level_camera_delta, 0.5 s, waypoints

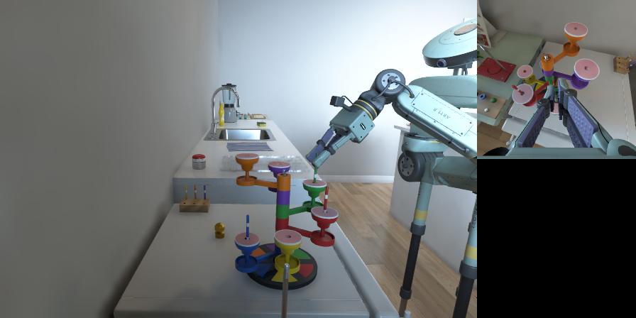R 193 179 698, -69 70 -19, -27 0 96, 4. Base. Camera 1292, 0 25 97, 100 0 0

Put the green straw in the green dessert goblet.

R500516500500500500511 B500499500
